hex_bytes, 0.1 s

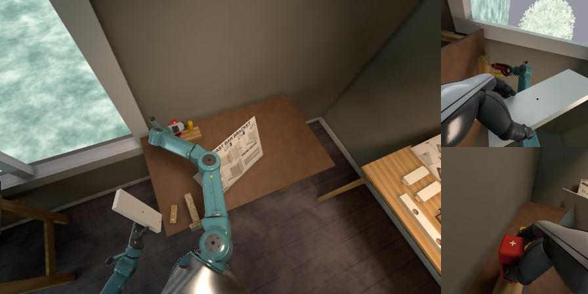R -179 963 606, -24 82 52, 93 3 37, 35, tips 10 23 123, 24 71 126, 6 74 126. L -228 865 108, 56 -73 39, 14 -38 -92, 69, tips 15 -7 125, 21 -90 125, 4 -91 125. Base. Camera 1910, 7 89 45, 100 -7 0

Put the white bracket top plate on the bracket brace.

800800800800800800C9E7CD6CD84D8268B383380D86681A8008008008008008006EA800800800800800800800800800800800800
